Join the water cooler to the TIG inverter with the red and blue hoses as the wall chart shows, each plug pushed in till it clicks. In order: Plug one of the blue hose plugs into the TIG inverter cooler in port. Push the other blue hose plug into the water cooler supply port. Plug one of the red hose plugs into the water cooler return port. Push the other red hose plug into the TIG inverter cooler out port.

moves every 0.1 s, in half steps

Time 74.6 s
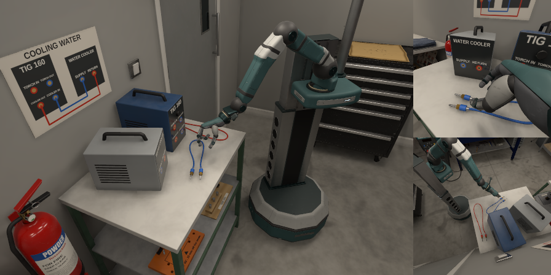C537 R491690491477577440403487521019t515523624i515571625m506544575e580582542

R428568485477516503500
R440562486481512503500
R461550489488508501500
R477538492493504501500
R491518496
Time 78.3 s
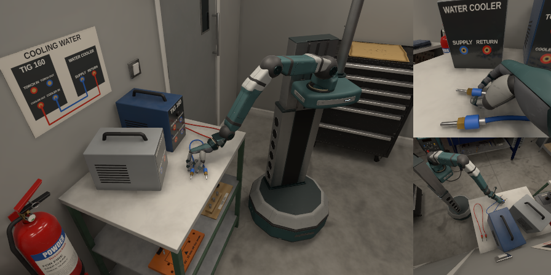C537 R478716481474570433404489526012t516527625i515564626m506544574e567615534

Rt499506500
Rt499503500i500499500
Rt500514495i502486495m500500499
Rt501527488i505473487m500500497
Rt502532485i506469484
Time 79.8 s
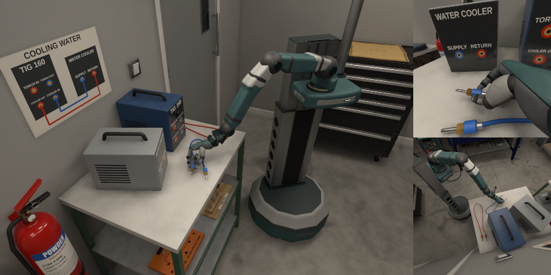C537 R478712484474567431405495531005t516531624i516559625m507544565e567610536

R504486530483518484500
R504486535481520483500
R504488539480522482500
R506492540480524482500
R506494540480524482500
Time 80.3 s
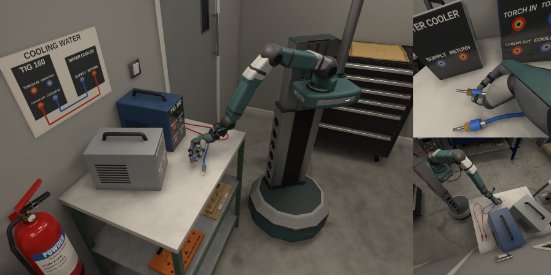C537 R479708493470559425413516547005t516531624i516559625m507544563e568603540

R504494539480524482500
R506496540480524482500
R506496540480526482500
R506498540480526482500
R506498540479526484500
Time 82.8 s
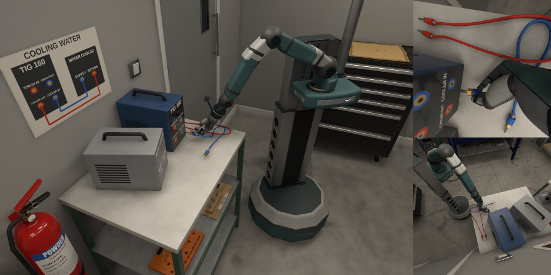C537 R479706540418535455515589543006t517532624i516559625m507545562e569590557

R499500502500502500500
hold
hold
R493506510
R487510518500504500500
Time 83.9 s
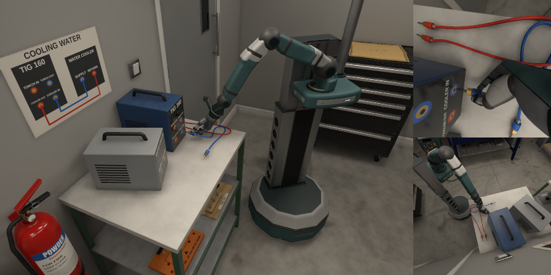C537 R477707543417535457516589542006t517531624i516559625m507545562e568592559

R496500498
R496500498
hold
R497498501
R496498500
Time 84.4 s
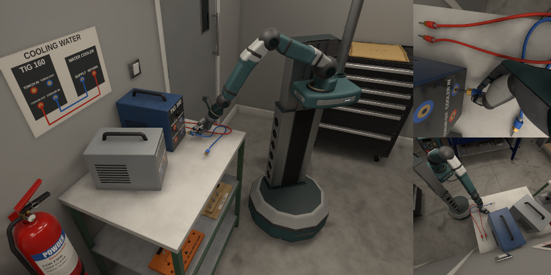C537 R476707543417535457516589542006t517531624i516559625m507545562e568592559

R495500502
R495500502
R495500502
R493500501
R491498500
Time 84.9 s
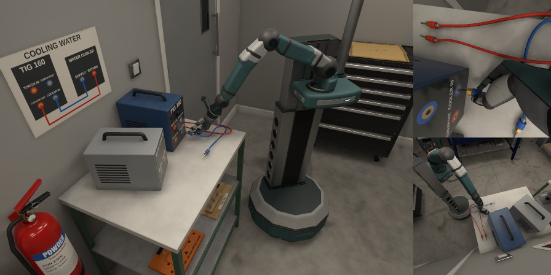C537 R474707543417535457516589542006t517531624i516559625m507545562e567593559

R488496501
R488496501
R484496502t502520493i504481492
R482496501499502502500t503524491i505477490
R484498502t505527489i504474488
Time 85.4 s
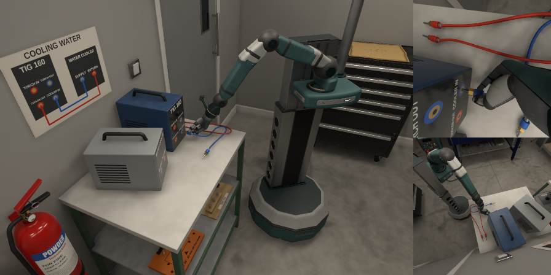C537 R472706543417536457517589542005t514532624i515559625m507545562e567594559

R487498501t507530487i506471486
Rt508533484i507469483
R488498501t508535483i507467482
hold
hold
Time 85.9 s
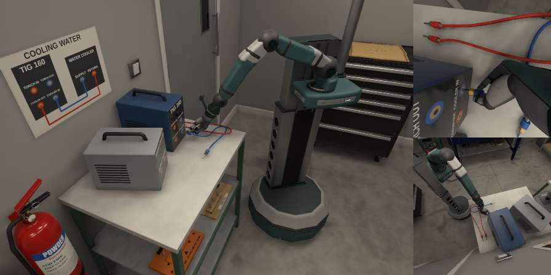C537 R472706543417536457517589542004t514533624i516559625m507545562e567594559

R489496500
R490494498
hold
R492496499
R492496499
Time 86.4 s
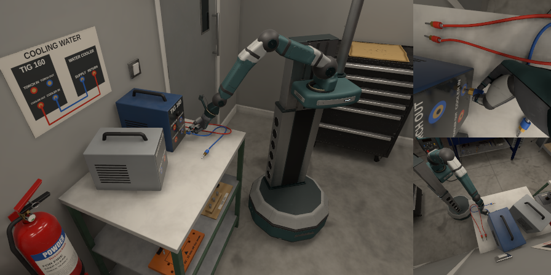C537 R471706543417535457517589542004t515533624i516559625m507545562e567594559

R491496500
hold
hold
hold
Rt508534483
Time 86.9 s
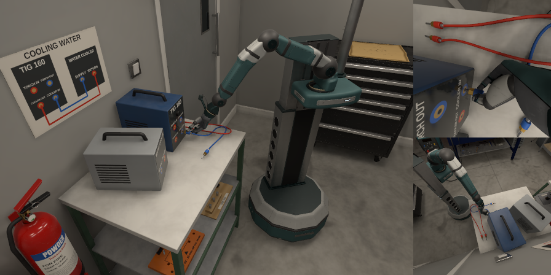C537 R471706543417536457517589542004t515533624i516559625m507545562e567594559

Rt507531487i506470485
R496498498t503515495i502486495
R498500499t499500500i500501500
R500500500t500498500i500502500
R503500499t500496500i500503500
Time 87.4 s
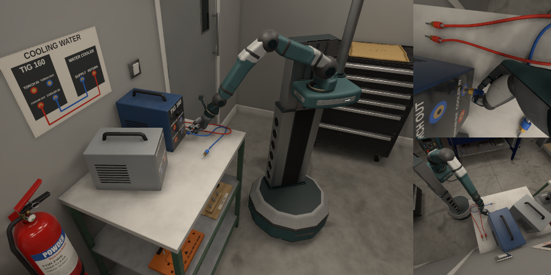C537 R471706543417535457516589542007t515531624i516561625m507545562e567594559

R509500495500498500500
R515500491t500501500m500499505
R519500491500498500500t500505500i500501500m500499512
R517500490500498500500i500501500
R512498492
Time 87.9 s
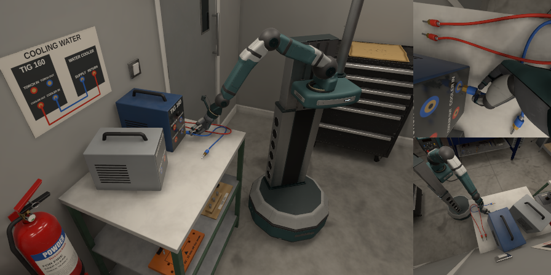C537 R475706541417535456516589542006t516533624i516564625m507544573e568592558

Rt500503500i500501500
R500500500t500503500
R497500501i499501500
Rt499503500i499501500
Rt500503500
Rt500503500
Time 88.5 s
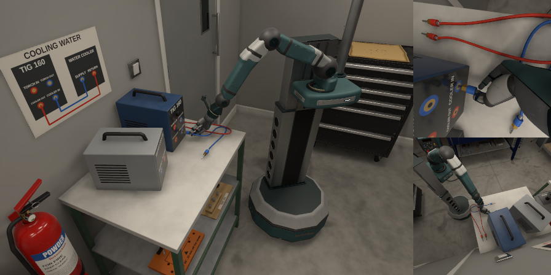C537 R475705541417535456516589542003t515537624i515565625m507544574e568592558

Rt501504499i501496499
Rt501512496i502487497m500500497
Rt502520491i503480493
Rt503521491i503482493m500500497
Rt503524489i504479491m500500497
Rt503524489i504479491m500500497
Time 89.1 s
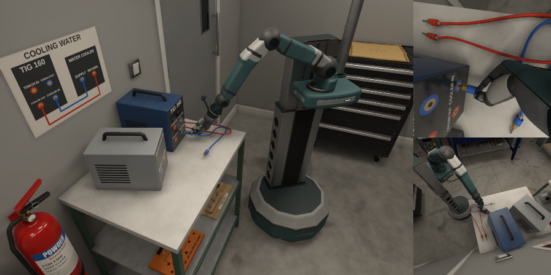C537 R475705541417535456515589542000t516540623i516559624m507544571e568592558

Rm500500497
Rt502525488m500500497
Ri501479490m500500497
Rm500500497
hold
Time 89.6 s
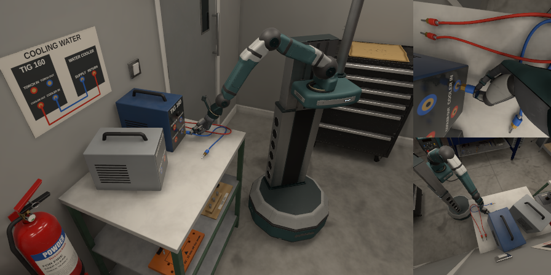C537 R475706541418536456516589542000t518540624i522559624m507544566e568592558

Rm500500497
R493498506
R490498507
R486498507
R481498509
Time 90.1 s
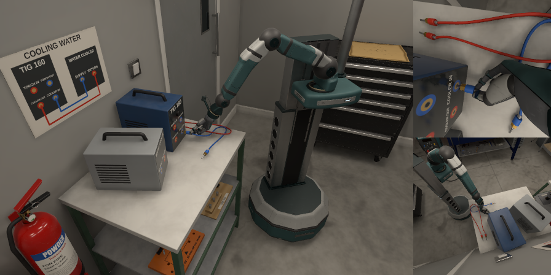C537 R475706541418536456517589542000t518539624i522558624m507544563e568592558

R475496511501500503500
R471496511
R466496511
R463496514
R459496514500502504500
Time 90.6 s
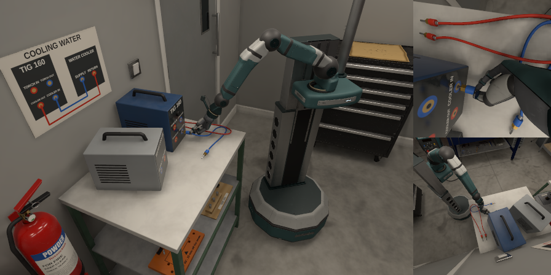C537 R474706541418538457518589543000t516538624i521557623m507544563e567593558

R459496512
R463498510501500503500
R470498508
hold
R474498504
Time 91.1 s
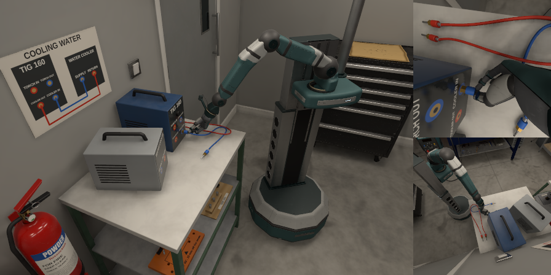C537 R472706543418538457519588543000t515538624i521556623m507544563e567594559

hold
R476496505
R483496503i498482492m500501500
R491498500500498504500
R499500497i500481492
R510502493
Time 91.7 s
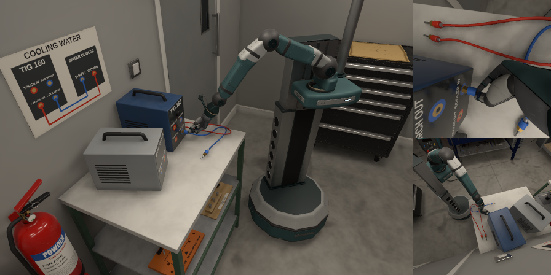C537 R471705543418537457518589542000t512539623i516557623m507545563e567593559

R512502492499498502500
R515502491t506527488i504480491
hold
hold
hold
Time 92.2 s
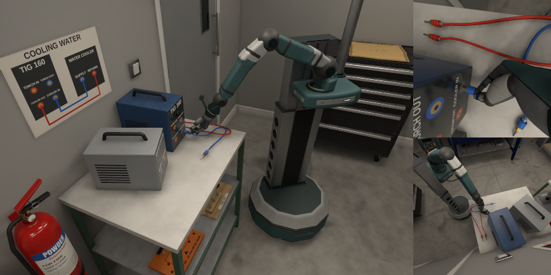C537 R472705542417536457517589542000t514539624i516557623m507545563e567593559

hold
R505502498t504526488
R498502499t502514494i502490496m500499503
R498500499t501495499i500505500m500499504
R499500502500500500500t500485501i499513502m499499510
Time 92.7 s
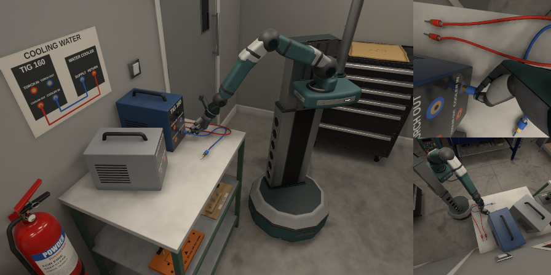C537 R472705542418536456517589543000t515538624i516558623m507544565e567593559

Rt501484501i499514502
R504498502t500487501i499511502
R511494505502498501500t500495500i499503500m500500502
R518490508t500499500m500500501
R524486511505494504500i500499500m500500501
